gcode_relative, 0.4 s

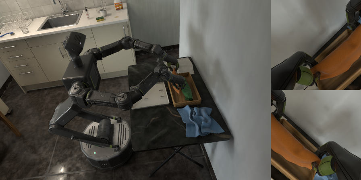R 692 -105 127, 10 0 -100, 98 17 10, 2, tips 16 41 122, 23 59 125, 6 58 124, -10 43 56, -22 42 51. L 686 101 127, 10 1 -99, -99 11 -10, 2, tips 17 -41 123, 24 -58 125, 6 -56 125, -10 -43 56, -22 -41 51. Base. Camera 525 -1088 1029, -10 74 -66, 99 0 -15

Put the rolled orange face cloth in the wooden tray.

T1 G91 G1 X21.9 Y-0.4 Z-18.8 A0.0 B0.0 C0.0 S0.0
T2 G91 G1 X22.0 Y0.9 Z-19.1 A0.0 B0.0 C0.0 S0.0
